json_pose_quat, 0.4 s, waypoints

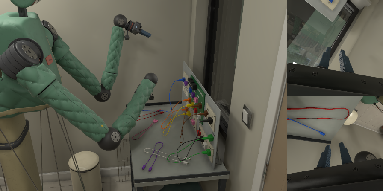R 621 234 151, -35 45 -82, -79 -61 0, 24. L 716 423 528, 88 2 -48, -20 92 -34, 24. Base. Camera 501 -1434 983, 8 90 -44, 99 -10 -2
{"right": {"position": [0.621, 0.234, 0.151], "rotation": [0.131, -0.856, 0.422, 0.269], "gripper": 0.024}, "left": {"position": [0.716, 0.423, 0.528], "rotation": [0.503, -0.178, 0.840, -0.095], "gripper": 0.024}, "base": [0.000, 0.000, 0.000]}

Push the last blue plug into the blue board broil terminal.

{"right": {"position": [0.619, 0.332, 0.100], "rotation": [0.060, -0.936, 0.208, 0.278]}, "left": {"rotation": [0.504, -0.178, 0.840, -0.095]}, "base": [0.001, 0.000, -0.001]}
